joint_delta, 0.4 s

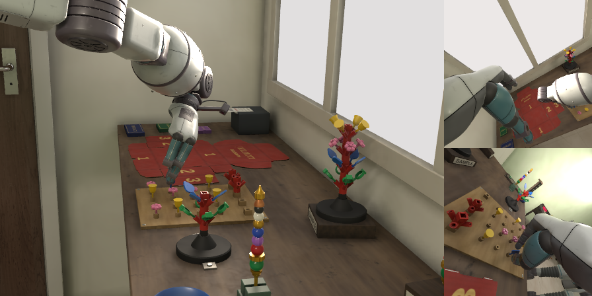R joints 93 -4 -111 52 -89 115 -27, 665 45 45, -35 -8 -93, -18 -97 15, 5, tips 22 40 153, 24 76 155, 9 54 93. L joints 90 52 -37 121 67 -110 51, 611 252 537, 0 0 -100, -100 0 0, 119, tips 22 14 152, 30 -130 154, 6 -130 154. Torso joints 529. Camera 481 -1182 463, 23 93 -27, 97 -24 2

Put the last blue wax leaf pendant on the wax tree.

R500501500501500499501495t500505500i501494500m500500500
